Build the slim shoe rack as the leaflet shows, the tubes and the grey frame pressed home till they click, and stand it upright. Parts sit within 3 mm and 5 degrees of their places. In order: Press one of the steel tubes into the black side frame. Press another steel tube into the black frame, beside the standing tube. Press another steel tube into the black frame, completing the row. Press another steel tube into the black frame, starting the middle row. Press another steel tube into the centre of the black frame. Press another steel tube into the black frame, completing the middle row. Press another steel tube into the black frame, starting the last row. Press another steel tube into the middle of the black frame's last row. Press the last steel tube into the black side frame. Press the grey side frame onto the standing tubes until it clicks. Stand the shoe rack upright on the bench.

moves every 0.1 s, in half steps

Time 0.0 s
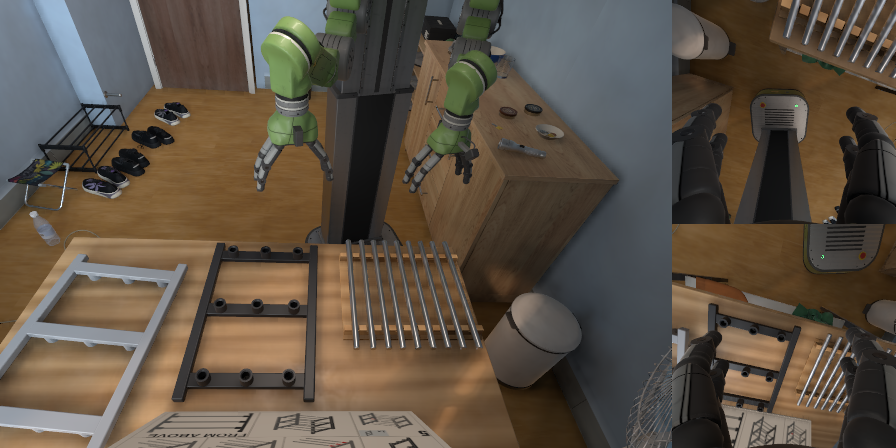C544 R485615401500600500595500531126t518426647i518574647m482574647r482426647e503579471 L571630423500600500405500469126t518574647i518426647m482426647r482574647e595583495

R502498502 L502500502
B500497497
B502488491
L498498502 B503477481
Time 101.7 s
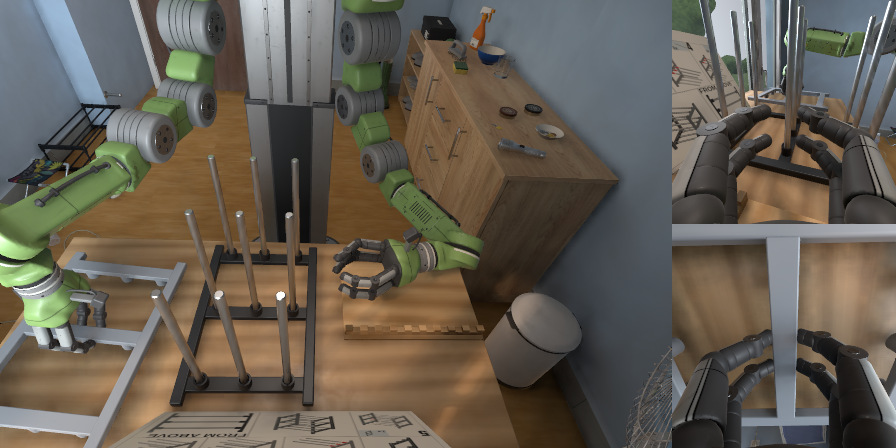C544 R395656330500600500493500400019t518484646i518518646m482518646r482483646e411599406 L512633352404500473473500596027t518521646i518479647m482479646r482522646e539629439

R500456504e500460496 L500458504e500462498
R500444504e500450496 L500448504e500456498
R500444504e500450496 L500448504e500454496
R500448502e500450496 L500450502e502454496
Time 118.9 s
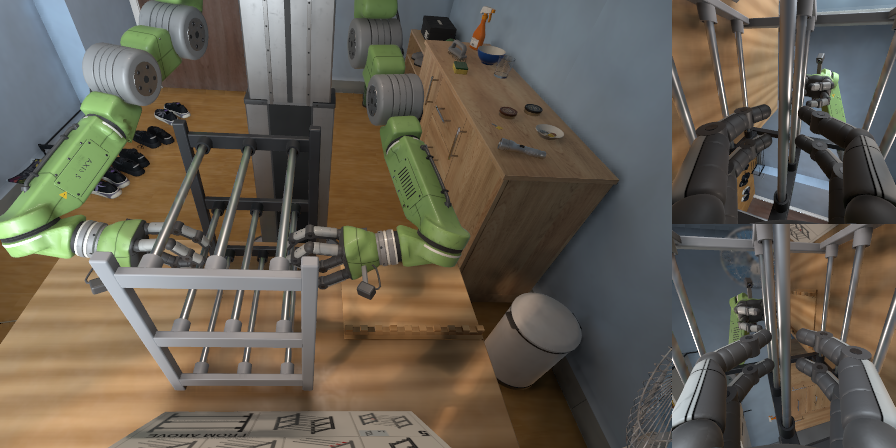C544 R449621346597526501474597500030t518477647i518524646m482523647r482478647e408572413 L490621347403526498474403499033t518525646i518475646m482476646r482524646e535579420

R462488503t500488500 L540488505i500489500r500511500
R448484506500502500500 L556484508500498500500e524498499
R436480512500506500500i500502500 L566482512500494500500e526504513
R429480517500510500500 L569480519500490500500e525506527
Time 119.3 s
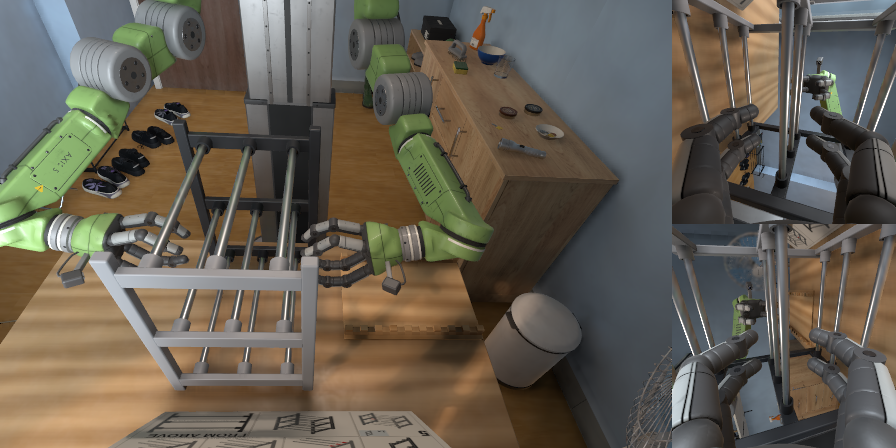C544 R439619347597526499474597501053t518465647i518535647m482535647r482465647e403569414 L500619348404526496474403499054t518535646i518465646m482465646r482534646e539579421

R427480527500516500500e484566561 L573480529500484500500e513500515
R429482531500520500500 L571482535500480500500e516508551
R445486532500518500500 L557486530500482500500e508516546
R459482518498512500500 L539484519500488500500
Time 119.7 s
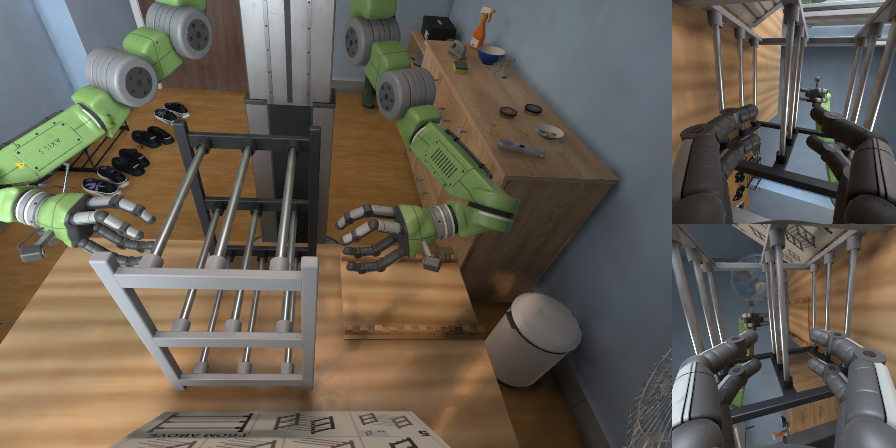C544 R425616351596526488474597504053t518465647i518535647m482535647r482465647e400578425 L513616353405526485474404496054t518535646i518465646m482465646r482534646e542581431

R482496509500506498500e496506510 L520496509
Re498508502 L506500502500498502500
hold
L500498502500500500500
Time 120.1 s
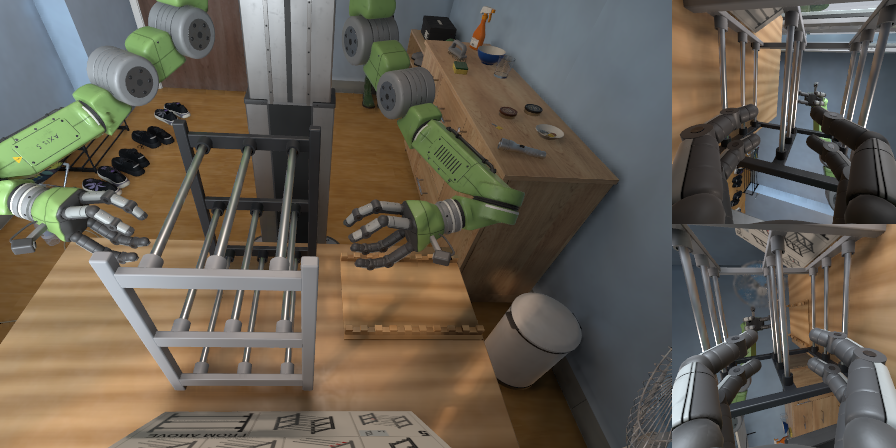C544 R422615352595525484475597504053t518465647i518535647m482535647r482465647e400579427 L517615354405526481475403494054t518535646i518465646m482465646r482534646e543581433

L500498504
R500498506
hold
L500498502
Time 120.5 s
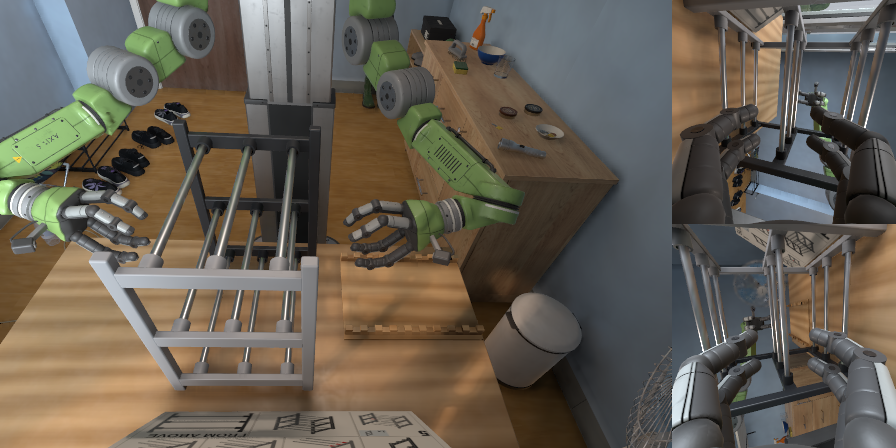C544 R422615353595525484475597504053t518465647i518535647m482535647r482465647e400579427 L517615354405526482475403495054t518535646i518465646m482465646r482534646e543581433

hold
hold
hold
hold
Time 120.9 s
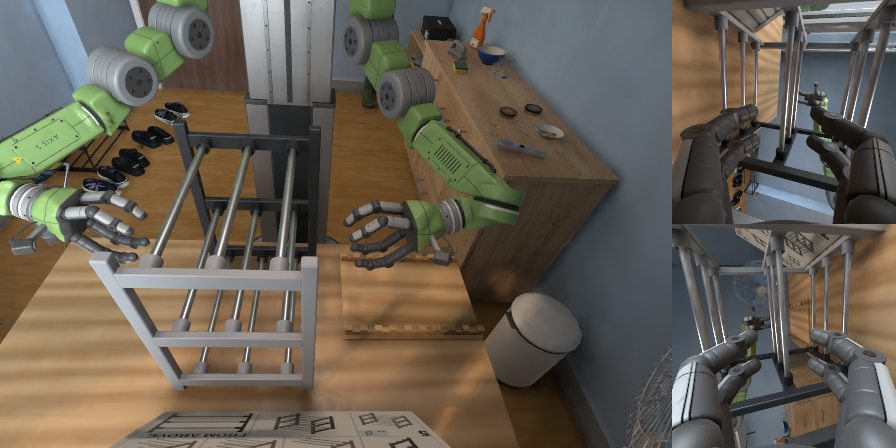C544 R422615352595525484475597504053t518465647i518535647m482535647r482465647e400579427 L517615354405526482475403494054t518535646i518465646m482465646r482534646e543581433

hold
hold
hold
hold
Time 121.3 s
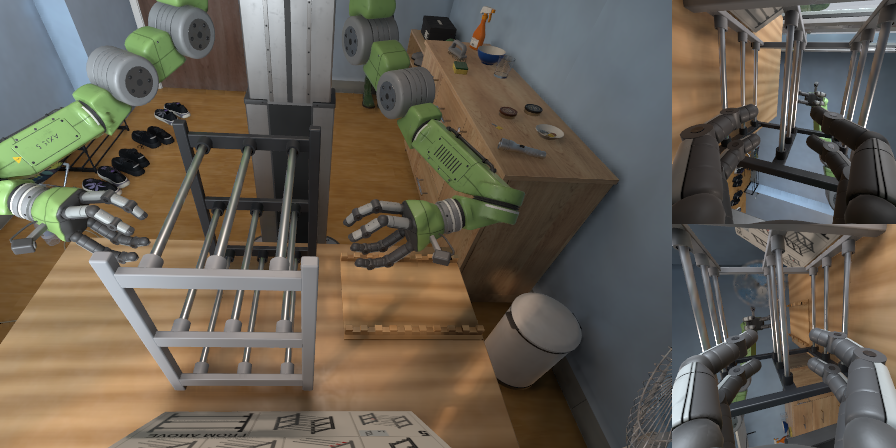C544 R422615352595525484475597504053t518465647i518535647m482535647r482465647e400579427 L517615354405526482475403494054t518535646i518465646m482465646r482534646e543581433

hold
hold
hold
hold
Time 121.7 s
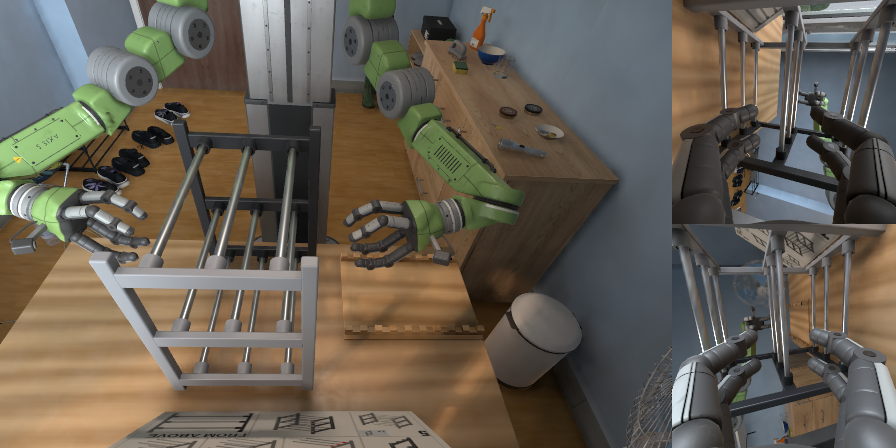C544 R422615352595525484475597504053t518465647i518535647m482535647r482465647e400579427 L517615354405526482475403494054t518535646i518465646m482465646r482534646e543581433

done
